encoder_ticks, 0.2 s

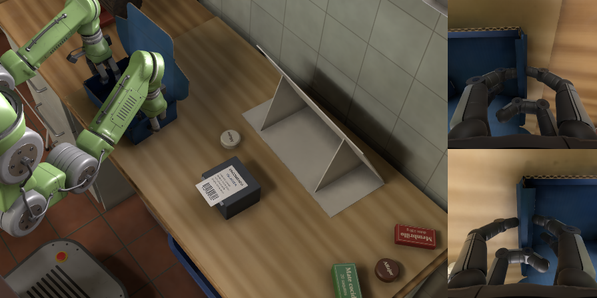R joints -9 -15 71 54 58 -137 -21, 497 -105 56, 3 11 -99, 10 99 12, 19, tips 17 -12 137, 18 23 144, -18 41 147, -18 23 90. L joints -6 -7 70 44 57 -136 -41, 525 126 59, 1 -10 -99, 17 98 -10, 4, tips 19 10 140, 18 -10 135, -18 -41 146, -18 -22 90. Torso joints 753. Base. Camera -92 -913 1298, 43 39 -82, 67 -75 0
1946,1882,2858,2659,2712,487,1807,19,17,-12,137,18,23,144,-18,41,147,-18,23,90,1982,1972,2846,2554,2702,497,1585,4,19,10,140,18,-10,135,-18,-41,146,-18,-22,90,753,0,0,2048

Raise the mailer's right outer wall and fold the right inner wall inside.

1940,1902,2814,2647,2689,518,1788,8,18,-7,132,18,14,142,-18,41,146,-18,18,104,1982,1981,2834,2541,2703,500,1586,0,19,-5,132,18,4,126,-18,-41,146,-18,-18,100,751,0,0,2048
